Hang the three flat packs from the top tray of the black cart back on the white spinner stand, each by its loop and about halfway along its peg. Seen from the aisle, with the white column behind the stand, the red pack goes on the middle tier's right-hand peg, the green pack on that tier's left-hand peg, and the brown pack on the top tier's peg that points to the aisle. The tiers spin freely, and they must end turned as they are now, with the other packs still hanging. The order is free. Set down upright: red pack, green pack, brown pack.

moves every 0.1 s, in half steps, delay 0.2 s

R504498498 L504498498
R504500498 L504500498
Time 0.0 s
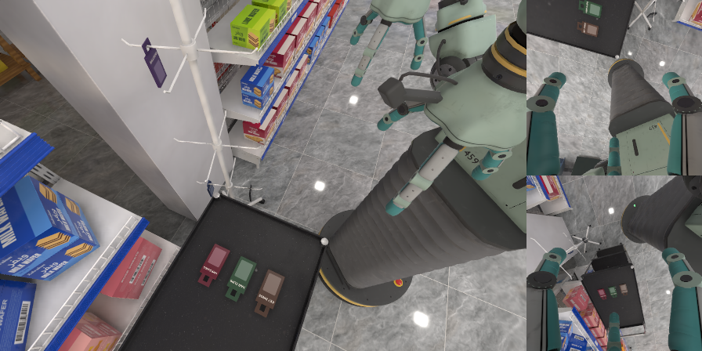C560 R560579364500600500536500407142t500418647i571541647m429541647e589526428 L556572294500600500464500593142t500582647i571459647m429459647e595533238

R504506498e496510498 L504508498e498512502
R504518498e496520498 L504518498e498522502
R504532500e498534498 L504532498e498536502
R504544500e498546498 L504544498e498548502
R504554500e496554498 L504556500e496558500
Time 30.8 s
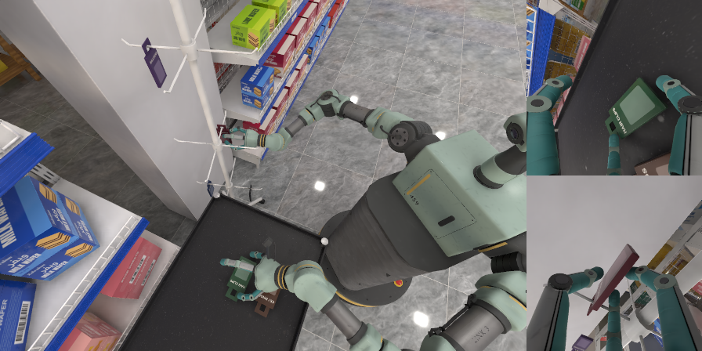C560 R457716424402505517483505402036t500474647i522513647m478513647e572683443 L482697276421559518550545574131t500573647i564463647m437463647e582659219

L502498498
hold
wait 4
Lt500497500i498501500m501501500
L502500500t500489500i490506500m509505500
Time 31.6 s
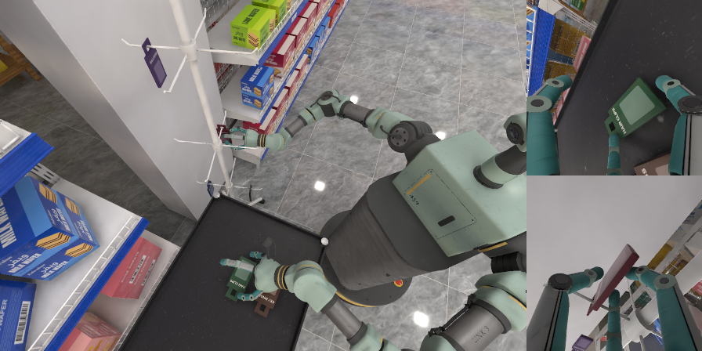C560 R456716424402505517483505402036t500474647i522513647m478513647e572683443 L482697276421559518550544574131t500573647i564463647m437463647e582658219

L502502500t500488500i489506500m510506500
L504502500t500491500i490506500m509506500
L504502500t500495500i490506500m509506500
L504502498t500509500i489506500m510506500
Li490506500m499500500
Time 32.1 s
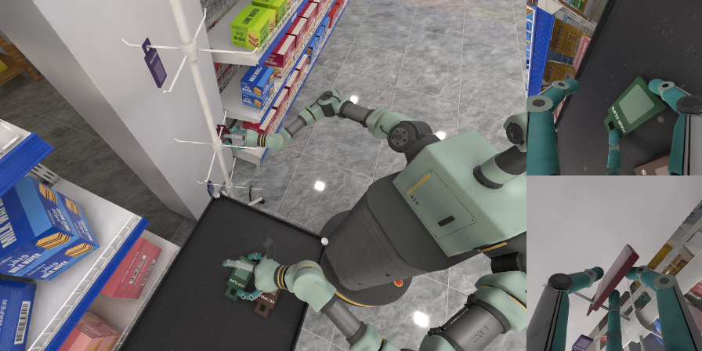C560 R456716424402505517483505402036t500474647i522513647m478513647e572683443 L482698276421559518550545574107t500561647i552470647m447469647e582659219

Lt500501500i499501500m501502500
Lt500494500i498501500m504503500
Lt500486500i491505499m513508500
Lt500487500i489506499m514509499
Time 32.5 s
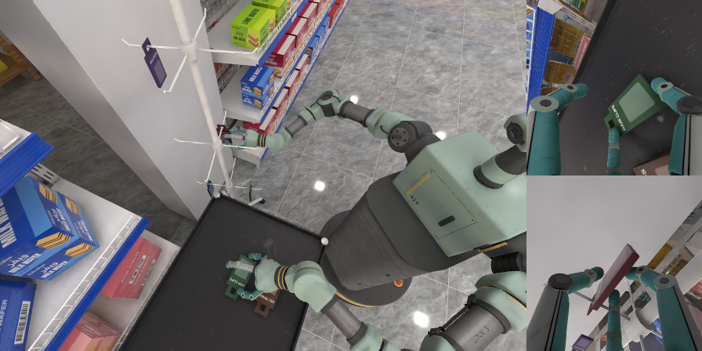C560 R457716424402505517483505402036t500474647i522513647m478513647e572683443 L482698276421559518550545574101t500566647i544475647m449470647e582659219

Lt500487500i489506499m515512499
Lt500488500m514515499
Lm512515499
Lm512516499
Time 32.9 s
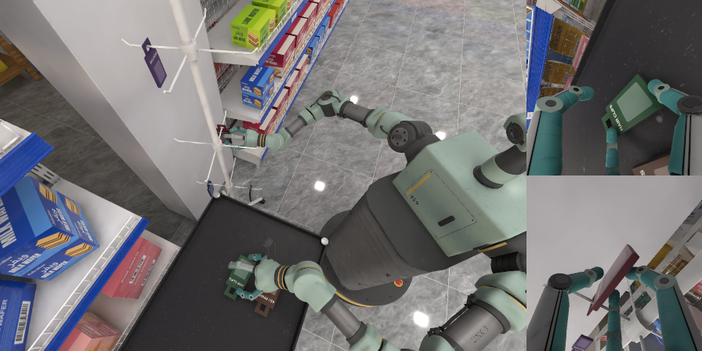C560 R456716424402505517483505402036t500474647i522513647m478513647e572683443 L482698276421559518550544574090t500562647i533481646m452467647e582659219

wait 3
Re490492498
hold
R510496498t500494500i506503500m494503500 L502488500
R532494493t500490500i509505500m491505500 L502468500
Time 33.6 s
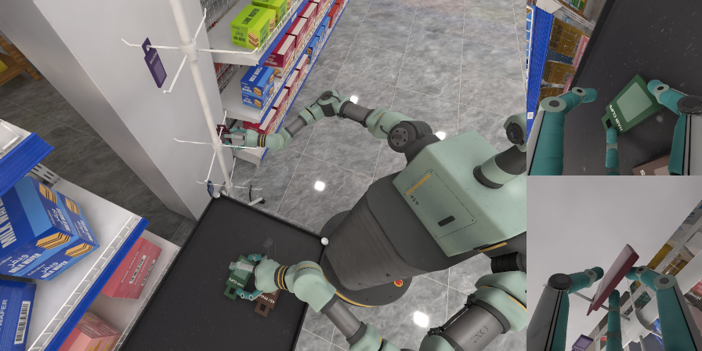C560 R456716424402505517483505402036t500474647i522513647m478513647e571682444 L482698276421559518550545574088t500561647i531482646m452467647e582659219

R557488488 L506444502502502500500
R579478483500500498500 L516422507504506496500t500488500m512517499
R585454477500498496500 L530414513510510490500
R571416473500498492500 L549424522519518483500
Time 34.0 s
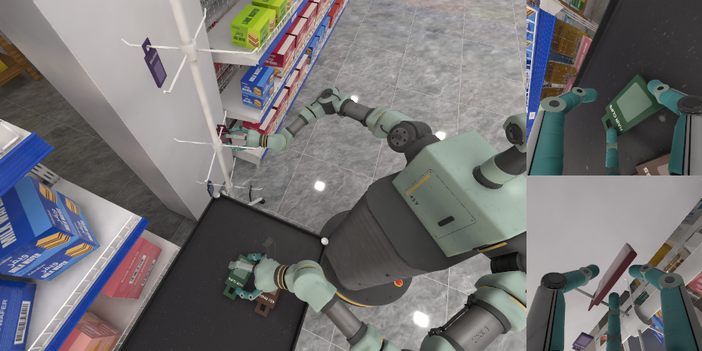C560 R461715423402505517483505402054t500465647i530518647m470517647e574678447 L482694276421559518551544574088t500561647i531482646m452467647e582655218

R553382468500496490500 L563440530525526477500
R537360465499494486500 L573450535529530473500
R533350463497494484500 L577456539531534473500
R536350457493492478500 L576456541531534471500
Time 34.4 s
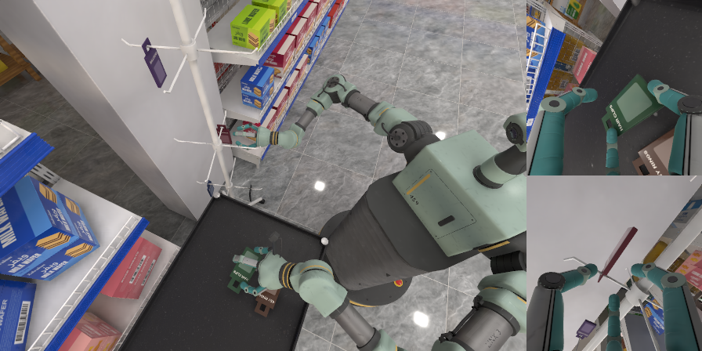C560 R472703419402509516484505401056t500464647i531518647m469518647e577663452 L490683280429563531561532572088t500561646i531482646m451467647e585649214

R540360450487490473500 L576456543533534471500
R542386444477488469500 L572456541533534471500m511518499
R544414438469488467500 L570454541533534471500
R545440436465488465500 L565450539531534473500
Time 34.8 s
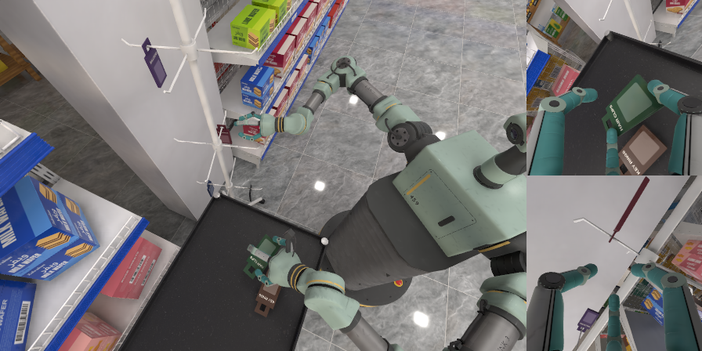C560 R477681413403522512488502401056t500464647i531518647m469518647e582647455 L502677287447566553576510564088t500561646i531482646m451467647e587648211

R543458436463488465500 L559444538531536473500
R542468438461488462500e502496500 L553438538531536473500
R540472438461488464500e496510500 L547434536531536471500
R540474440461488464500e490514496 L543428534533536473500
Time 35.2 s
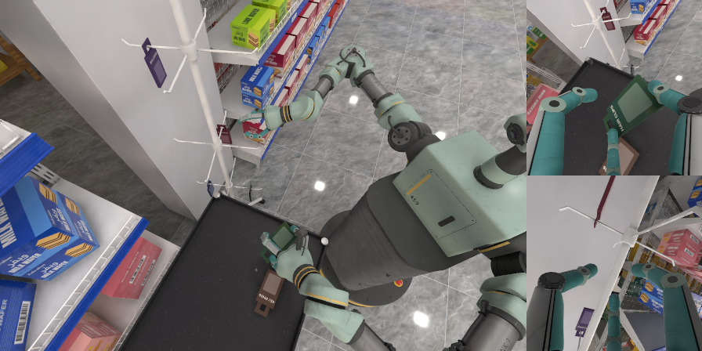C560 R483673403409541500493486401056t500464647i531518647m469518647e584642456 L512669294468561572587488548089t500561646i531482646m450468647e586650213

R540474440461488464500 L539426534531536473500
R540474440461488462500 L537426531531534475500
R540474440461488462500 L533432529529532477500
R540476440461488462500 L527444523523526481500
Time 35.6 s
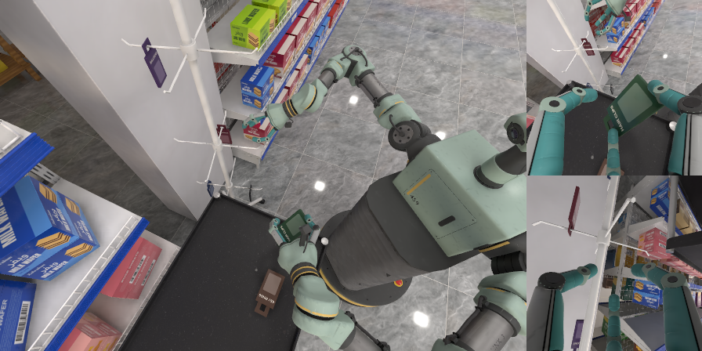C560 R489670395417554487494469405056t500464647i531518647m469518647e583643456 L518660299489553584591471530089t500561646i531482646m450468647e583649216

R540476440461488464500 L519458517517518487500
R540476440461490464500 L514474511510512492500
R540476440461490464500 L508486504
R540476440461490464500
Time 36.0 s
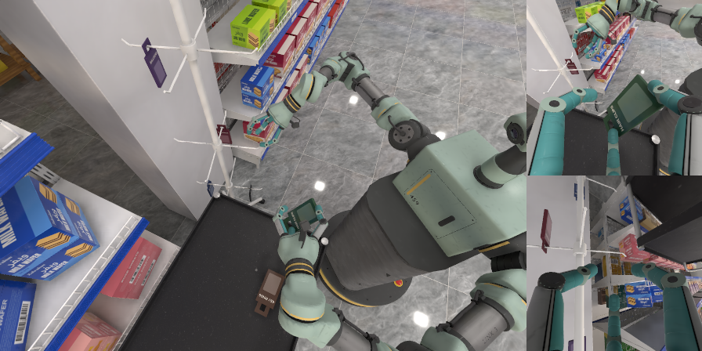C560 R496666384432566468491449414056t500464647i531518647m469518647e578650454 L522650304508540591590457511089t500561646i531482646m450468647e579648223

R538476439461488464500
R538476441461488464500
R538476441461488462500 Lm513516499
R538476439461490462500
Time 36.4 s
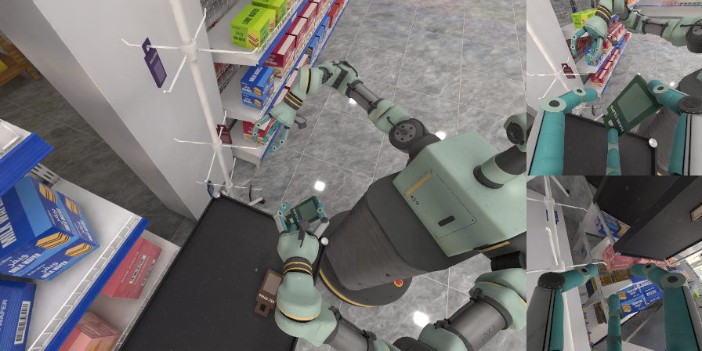C560 R502663374448569450484435426056t500464647i531518647m469518647e572656450 L523649305510539592589456508089t500561646i531482646m450468647e578648224

R538476439461490462500
R538476437463490463500
R537474435466490461500
R537470433466492459500
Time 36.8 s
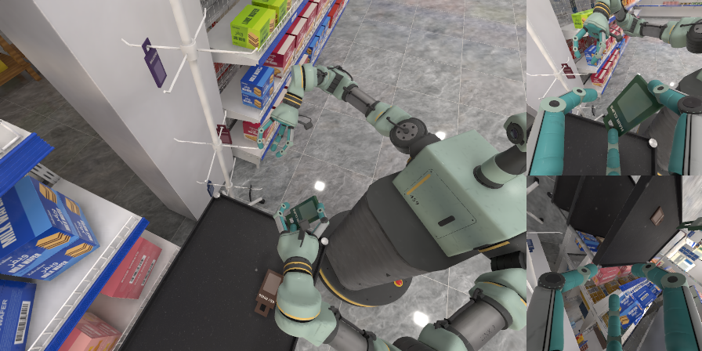C560 R508660364465566434474425439056t500464647i531518647m469518647e568659447 L523649305510539592589456508089t500561646i531482646m450468647e578648224

R537470429468492459500
R535466427470492457500
R535466427472492457500
R535466425472492455500
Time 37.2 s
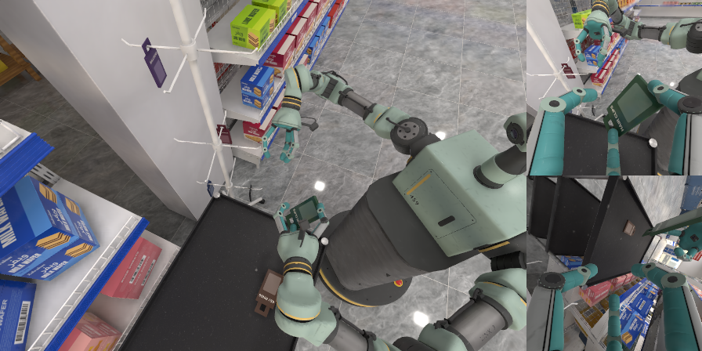C560 R513656355480560422461423450056t500464647i531518647m469518647e563661444 L523649305510539592589456508089t500561646i531482646m450468647e578648224

R535466425474492455500
R535464425474492455500
R535464423474492455500
R535468421474492455500
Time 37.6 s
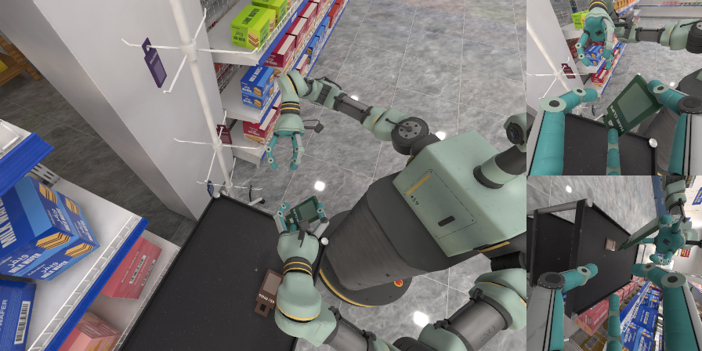C560 R519651342499549413442428461056t500464647i531518647m469518647e555664436 L523649305510539592589456508089t500561646i531482646m450468647e578648224

R531474421478492461500
R527486427483494471500
R520498439
R514502461
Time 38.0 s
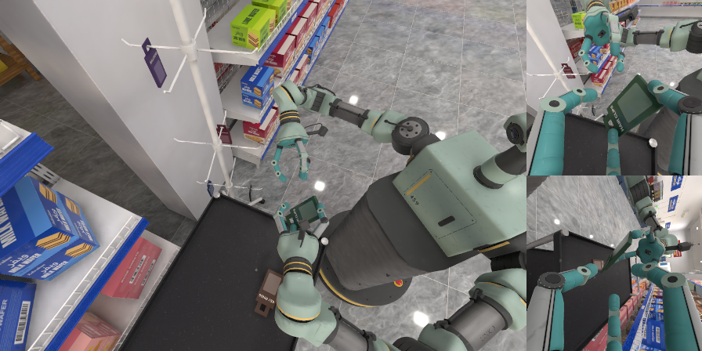C560 R524646331512537408429438466056t500464647i531518647m469518647e550667430 L523649305510539592589456508089t500561646i531482646m450468647e578648224

hold
hold
hold
hold
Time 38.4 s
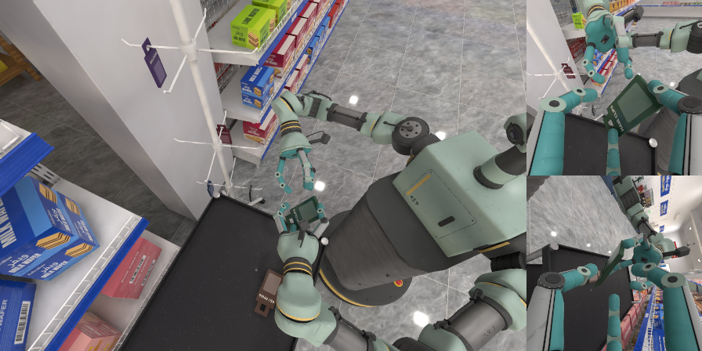C560 R526646324515532407426442468056t500464647i531518647m469518647e547669426 L523649304510539592589456508089t500561646i531482646m450468647e578648224

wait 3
R502498498
Lm513515499
hold
R502498498
hold
hold
R507506482498502498500t500505500i496497500m505498500
R511512464496504496500
R514520447t500505500i496497500m505497500
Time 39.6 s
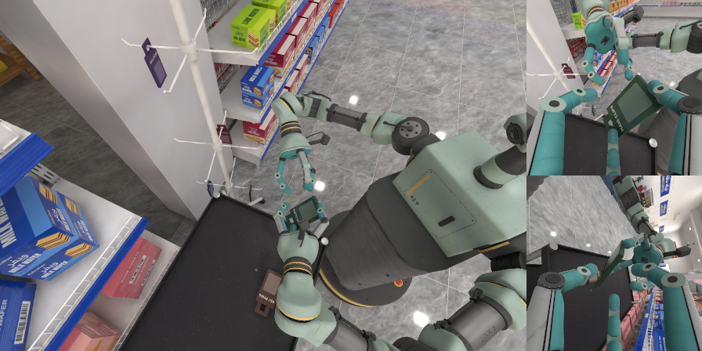C560 R526646323515532407426441468056t500464647i531518647m469518647e547670426 L523649305510539592589456508089t500561646i531482646m450468647e578648224

R514520441t500505500i495497500m504497500
R512518440t500505500i495498500m504497500
R512514448t500505500i495498500m505497500
R509508464t500505500i495497500m505497500
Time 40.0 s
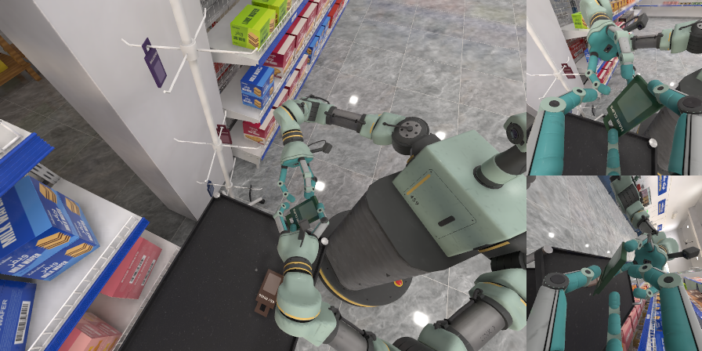C560 R527649317515530406424442470045t500470647i527515647m474515647e545672422 L523649305510539592589456508089t500561646i531482646m450468647e578648224

R507502480t500505500i496497500m505497500
Rt500505500i495497500m505497500
Rt500505500i495497500m505497500
Rt500505500i495497500m505497500
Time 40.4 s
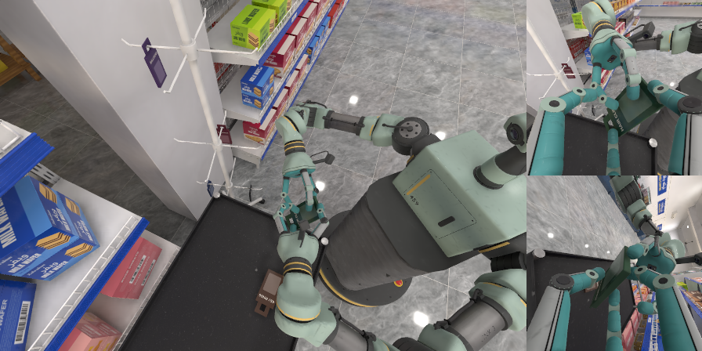C560 R529651310515530406424442470032t500477647i521512647m480512647e543674418 L523649304510539592589456508089t500561646i531482646m450468647e578648224

R502498498500500498500t500505500i495497500m505497500
Rt500505500i495497500m505497500
Rt500505500i495497500m505497500
Rt500500499i495497500m505497500
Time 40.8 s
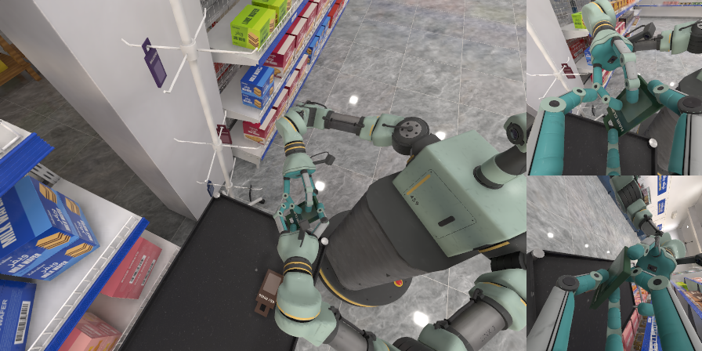C560 R529651310514530406424442470019t500483647i515509647m485508647e543674418 L523649305510539592589456508089t500561646i531482646m450468647e578648224

Rt500499499i499499499m506496499 Lm514514499
Ri500500499m506496499
Rt500501500i498499499m502498499
Rt500506498i493496497m505496496
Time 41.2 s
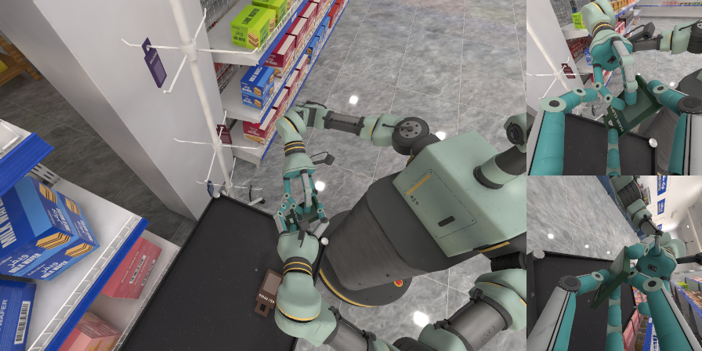C560 R528651310515530406423443470012t500482647i511507647m491506648e543674418 L523649305510539592589456508088t500561646i531482646m450468647e578648224

Rt500511496i488493494m509493493
Rt500513494i487491492m513491491
Ri490492494m510491493
Lt500491501m511510500
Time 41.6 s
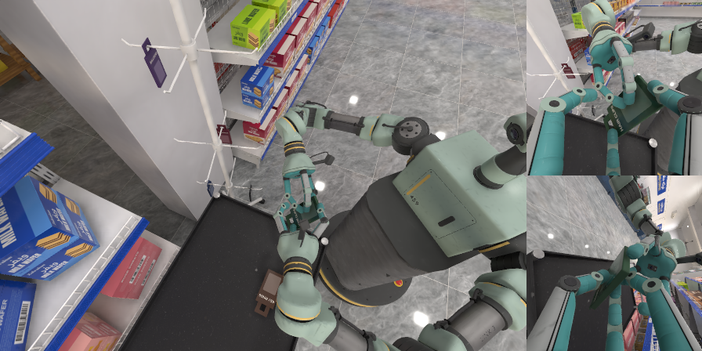C560 R528651310515530406423443470006t500484647i506506645m494505646e543674418 L523649305510539592589456508088t500561646i531482646m450468647e578648224

Ri492492494m509491493 Lt500497500m503504500
Rm509490493 Lt500501500i501500500m499500500
Lt500502500i502499500m498499500
Lt500503500i504498500m496498500
R504496500 Lt500504500i504497500m495498500
Ri493491495m509490494 Lt500510500i518489501m489496500
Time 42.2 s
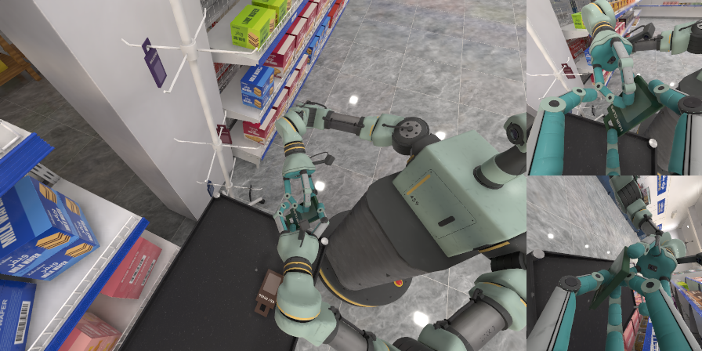C560 R528651310515530406423443470006t500484647i506505645m494505646e543674418 L523649305510539592589456508091t500563646i532481646m449467647e578648224

Lt500510500i526485501m487495500
Lt500504500m489496500
Rm508490494 Lt500499500i513493499m495499499
Ri489493493m512492492 Lm501502499
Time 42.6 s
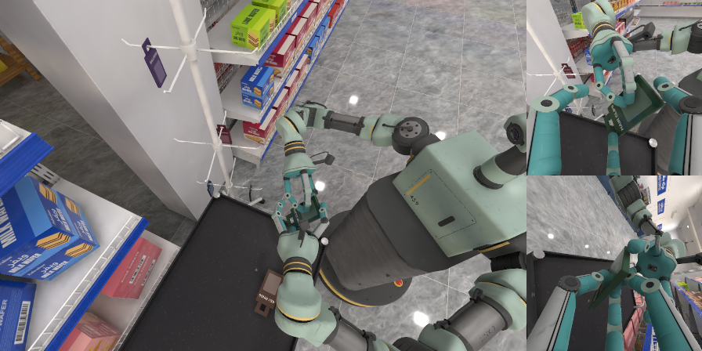C560 R529651310515530406423443470005t500484647i507505645m494505646e543674418 L523649305510539592589456508122t500573646i552470647m437462647e578648224

Li502499500m504503500
Lm504503500
hold
L502496498
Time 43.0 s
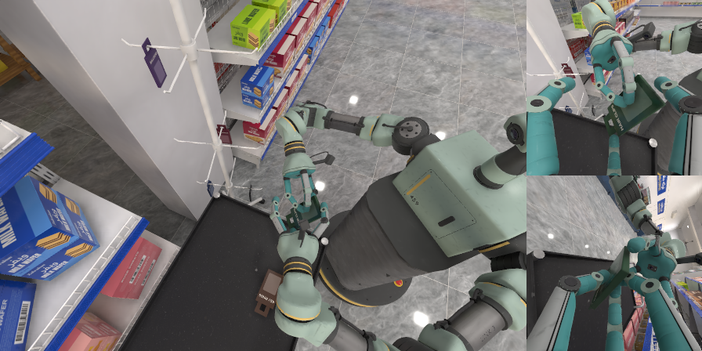C560 R529651310515530406423443470005t500484647i506505645m494505646e543674418 L523649305510539592589456508126t500571646i560465646m437463646e578648224

hold
L500494498
L500494498
L500494498
hold
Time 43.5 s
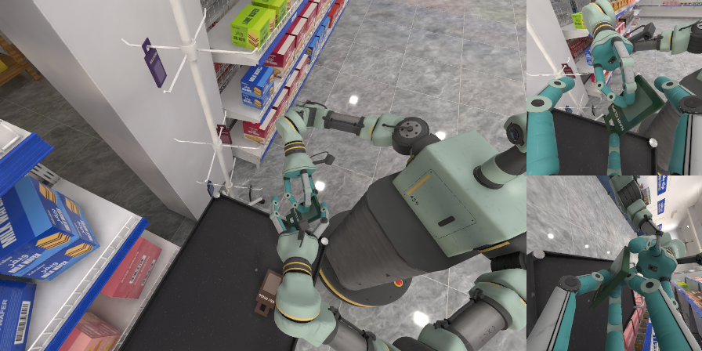C560 R529651310515530406423443470005t500484647i506505645m494505646e543674418 L522648304510539592589456508125t500571646i560465647m439465646e578647224

hold
hold
L501488478t500503500i503498500m498499500
L500480456
L497468428t500502500i502499500m498499500
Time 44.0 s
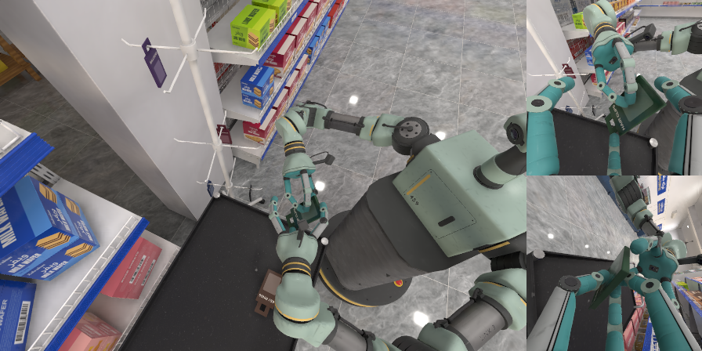C560 R529651310515530406423443470005t500484647i506505645m494505646e543674418 L522648304510539592589456508126t500571646i561465647m438465647e578647224

R502498498500500502500 L499466412500498502500
R496498502504498508500 L506476404496494506500
R486500505507496514500 L512496408490490510500
R474502511515494525500 L505520426477482513500
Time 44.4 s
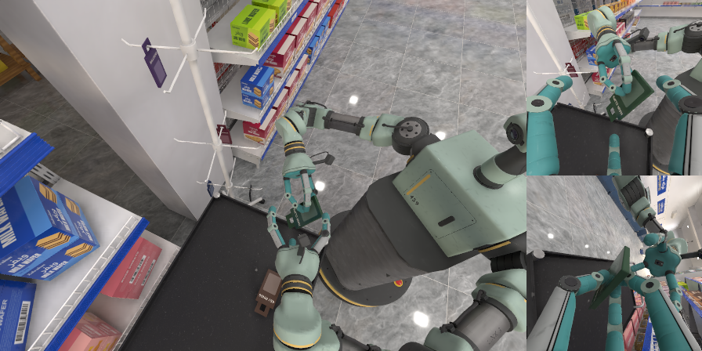C560 R528651310515530406424443470005t500484647i506505645m494505646e543674418 L521644294510539592590456509131t500573646i563463647m437464646e580644222

R463506515519492533500 L496538448469478515500
R455508520522490539500 L487548463463474517500
R451508522524490541500e479472475 L481552469459472516500
R449508524526488543500i490491493m511491492 L479554471459470516500
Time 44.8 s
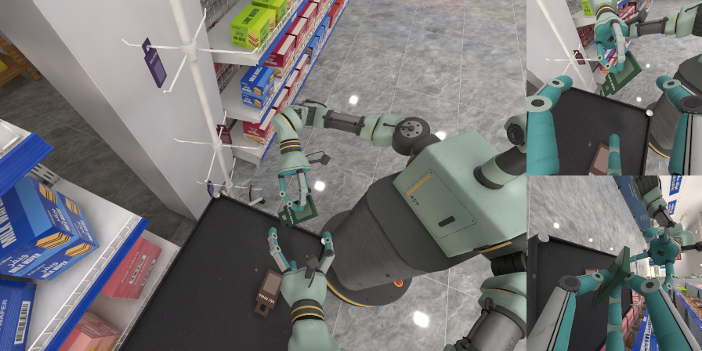C560 R523653313513540409435435462005t500484647i506505645m494505646e541670416 L520649282496552586591466524131t500573646i563463647m437464646e587642213

R449510524526488543500 L479554473459470516500
R447512526528488543500 L481556473459470516500
R447516528528488541500i489493493m511492492 L481556473459470516500
R443520534530488541500 L481556475459470518500
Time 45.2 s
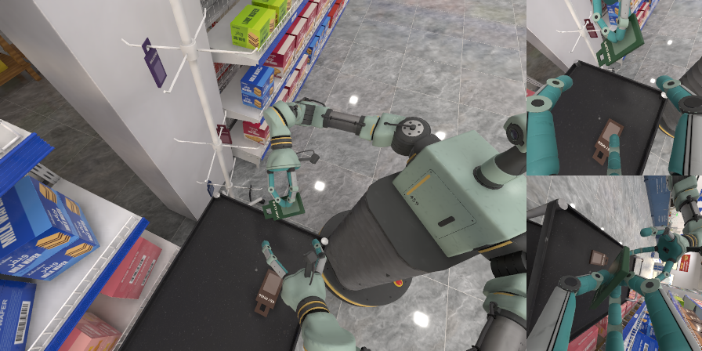C560 R514655317507555417454428448005t500484647i506505645m494505646e538666413 L516659277479568570587481545131t500573646i563463647m437464646e590640209

R440524540532488539500 L479556475459470518500
R438532546534488539500 L479556475459470516500
R436536550535488537500 L479556475459470516500
R434542553535488535500 L479556475459470516500
